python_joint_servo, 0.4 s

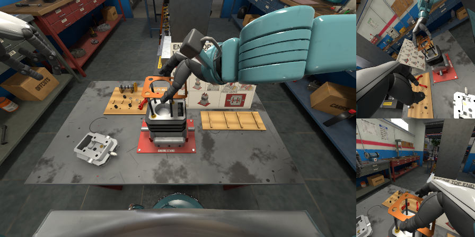R joints 114 35 -85 135 55 -65 119, 431 35 291, 0 64 -77, 99 9 8, 83, tips 17 2 125, 21 101 126, 4 97 125. L joints 93 74 -43 109 114 -92 -18, 432 314 328, 0 0 -100, -50 87 0, 11, tips 15 -29 124, 15 -65 125, 6 -43 74. Torso joints 213. Base. Head 0 55. Camera 181 0 495, 57 0 -82, 0 -100 0
right.servo_j([1.994, 0.607, -1.479, 2.356, 0.961, -1.127, 2.085])
right.gripper.move(0.083)
right.move_thumb(0.017, 0.002, 0.125)
right.move_index(0.021, 0.101, 0.126)
right.move_middle(0.004, 0.097, 0.125)
left.servo_j([1.621, 1.288, -0.755, 1.900, 1.998, -1.597, -0.314])
left.gripper.move(0.011)
left.move_thumb(0.015, -0.029, 0.124)
left.move_index(0.015, -0.065, 0.125)
left.move_middle(0.006, -0.043, 0.074)
torso.move(0.213)
base.move(0.000, 0.000, 0.000)
head.move(0.001, 0.959)

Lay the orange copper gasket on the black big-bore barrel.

right.servo_j([1.950, 0.590, -1.532, 2.367, 0.882, -1.131, 2.087])
right.gripper.move(0.068)
right.move_thumb(0.017, 0.009, 0.126)
right.move_index(0.022, 0.104, 0.125)
right.move_middle(0.004, 0.091, 0.125)
left.servo_j([1.618, 1.289, -0.756, 1.901, 1.998, -1.595, -0.316])
left.move_thumb(0.015, -0.028, 0.124)
left.move_middle(0.006, -0.043, 0.075)
head.move(-0.001, 0.960)
